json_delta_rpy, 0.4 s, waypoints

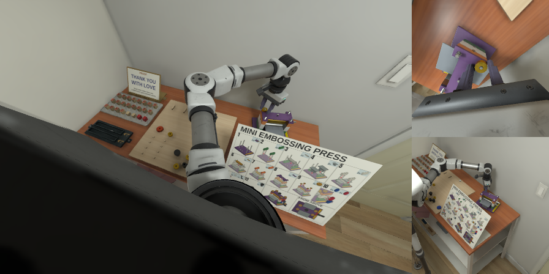R 828 -62 129, 0 0 -100, 53 85 0, 33. Base. Head 22 56. Camera 236 26 641, 52 21 -83, 37 -93 0

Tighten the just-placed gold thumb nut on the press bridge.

{"arm": {"position": {"x": -0.3, "y": 0.9, "z": 0.0}, "rotation": {"roll": 0.0, "pitch": 0.0, "yaw": 27.6}}, "base": {"forward": 0.0, "left": 0.1, "turn_left": 0.0}}
